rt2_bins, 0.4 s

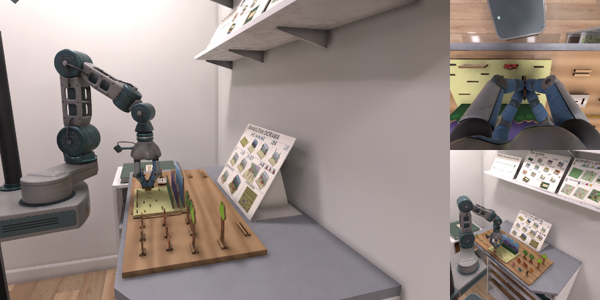R 379 12 72, 0 0 -100, 81 58 0, 5, tips 0 -13 157, 12 0 157, 0 12 157, -13 0 157. Base. Camera 200 -1030 410, 42 88 -20, 90 -43 1

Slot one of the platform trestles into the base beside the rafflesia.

0 127 124 122 126 128 130 255 128 128 128 129 127 128 128 128 128 128 127 127 128 128 128
